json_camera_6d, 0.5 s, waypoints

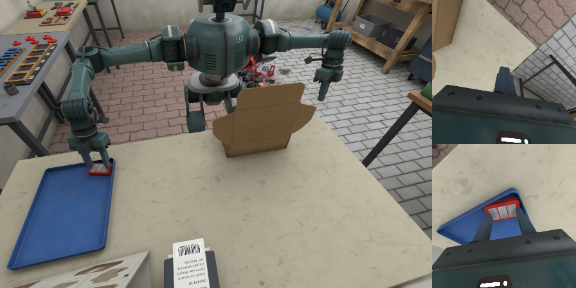R -409 70 723, -2 82 58, 100 4 -1, 50. L 422 -186 831, 3 80 61, 80 -38 46, 0. Base. Camera 618, 1 -68 -73
{"right": {"position": [-0.409, 0.070, 0.723], "rotation": [0.032, -0.575, 0.817, 0.999, 0.036, -0.014], "gripper": 0.050}, "left": {"position": [0.422, -0.186, 0.831], "rotation": [-0.603, -0.468, 0.646, 0.797, -0.385, 0.465], "gripper": 0.000}, "base": [0.000, 0.000, 0.000]}

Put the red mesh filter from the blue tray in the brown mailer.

{"right": {"position": [-0.411, 0.077, 0.729], "rotation": [0.034, -0.574, 0.818, 0.999, 0.037, -0.016], "gripper": 0.050}, "left": {"position": [0.422, -0.186, 0.831], "rotation": [-0.603, -0.468, 0.646, 0.797, -0.385, 0.465], "gripper": 0.000}, "base": [0.000, 0.000, 0.000]}
